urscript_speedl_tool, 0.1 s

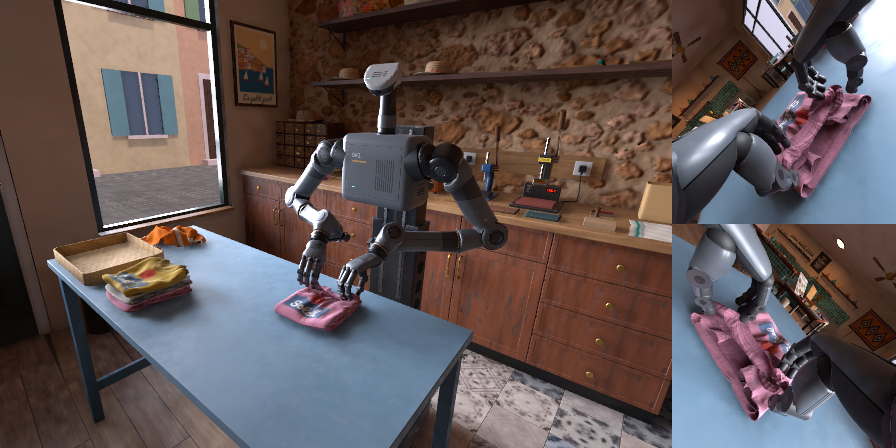R -64 518 1022, -15 96 -23, -21 -25 -94, 36, tips 17 21 124, 26 74 124, 6 73 125, -15 73 121. L 57 515 945, -16 96 -21, 83 25 50, 34, tips 17 -22 123, 26 -72 125, 6 -73 124, -15 -70 121. Base. Camera 562, 1 30 95, 100 -2 0

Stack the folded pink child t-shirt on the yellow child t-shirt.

speedl(in_tool([0.031, -0.077, -0.018, 0.18, 0.10, 0.01]), a=5) # right
rq_move(160) # right
set_thumb([0.000, 0.000, 0.000]) # right
set_index([0.000, 0.000, 0.000]) # right
set_middle([0.000, 0.000, 0.000]) # right
set_ring([0.000, 0.000, 0.000]) # right
speedl(in_tool([0.031, 0.075, -0.019, -0.19, 0.07, 0.00]), a=5) # left
rq_move(159) # left
set_thumb([0.000, 0.036, 0.005]) # left
set_index([-0.001, -0.012, 0.004]) # left
set_middle([0.000, -0.015, 0.009]) # left
set_ring([0.001, -0.028, 0.000]) # left
set_base([0.000, 0.000, 0.00])
